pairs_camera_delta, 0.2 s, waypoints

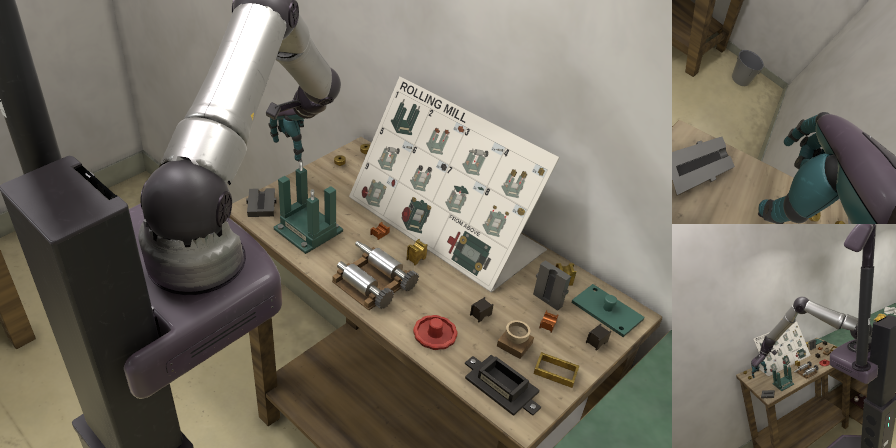R -111 -176 1681, -1 76 66, -61 -53 60, 49, tips 15 3 125, 15 91 125, 6 43 75, -10 40 66, -21 39 60. Base. Camera 1085, 0 -76 -65

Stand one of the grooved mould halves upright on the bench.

position x=-11 y=-2 z=+2 rotation rx=+1.0 ry=+9.5 rz=+8.2 grip=-1 thumb thumb_x=+0 thumb_y=+0 thumb_z=+0 index index_x=+0 index_y=+0 index_z=+0 middle middle_x=+0 middle_y=+0 middle_z=+0 ring ring_x=+0 ring_y=+0 ring_z=+0 little little_x=+0 little_y=+0 little_z=+0 | base forward=+0 left=+0 turn_left=+0.0
